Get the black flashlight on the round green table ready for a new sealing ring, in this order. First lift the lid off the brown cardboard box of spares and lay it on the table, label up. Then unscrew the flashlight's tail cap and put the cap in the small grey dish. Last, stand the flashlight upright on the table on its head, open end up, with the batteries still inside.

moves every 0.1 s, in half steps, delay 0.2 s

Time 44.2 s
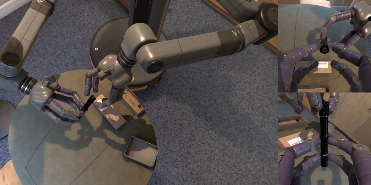C566 R465697312585537463484452414011t522484676i522515675m478516675r478482675e434666441 L482681323449579466440496580031t522525676i522475676m478475676r478525676e617634373

L503496484454572469500e503478495
L501494485452574470500
L499492485451574468500
L497490484451574468500
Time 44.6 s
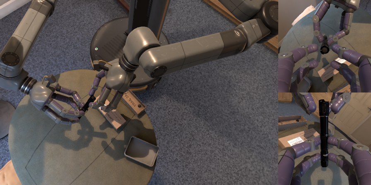C566 R465697312585537463484452414011t522484676i522515675m478516675r478482675e434665441 L483680319449579466495537593031t522525676i522475676m478475676r478525676e618632373

L494490487451576468500
L490488489451578468500
L491490492464558474500
L496496499484524489500
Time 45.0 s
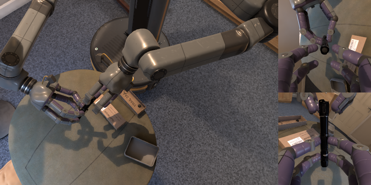C566 R465697312585537463484452414011t522484676i522515675m478516675r478482675e434665441 L482679316449579466554560559031t522525676i522475676m478475676r478525676e617629371

hold
hold
L500498500
Lt500499500i500501500r500499500
